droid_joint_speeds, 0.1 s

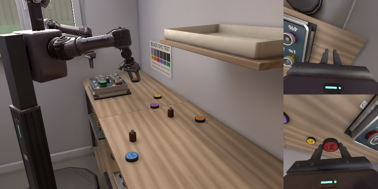R joints 105 57 -110 107 -67 -9 135, 541 -254 136, 34 2 -94, -7 100 -1, 54. L joints 113 36 -128 73 -72 24 111, 585 300 147, 0 0 -100, 24 97 0, 15. Torso joints 731. Base. Camera -580 -1382 587, 68 65 -33, 68 -73 -6

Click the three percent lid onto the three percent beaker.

[0.05, -0.62, 0.07, 0.01, -0.07, 0.04, 0.42, 0.60, 0.02, 0.00, 0.00, 0.00, -0.02, 0.01, -0.01, 0.86, -0.009, 0.000, 0.000, 0.00]
